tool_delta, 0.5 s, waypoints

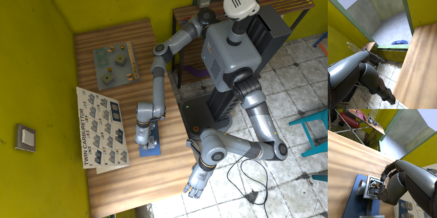R -124 952 212, 0 100 1, -25 1 -97, 2, tips 17 32 108, 25 57 109, 6 44 69, -13 42 60. L 97 826 23, -1 100 0, 39 0 92, 96, tips 17 13 122, 29 -106 123, 6 -107 125, -18 -107 121. Base. Camera 1064, -3 92 39, 100 3 0

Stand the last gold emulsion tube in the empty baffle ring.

R500500500500500500506t500498500i501505500m500500506r500499506
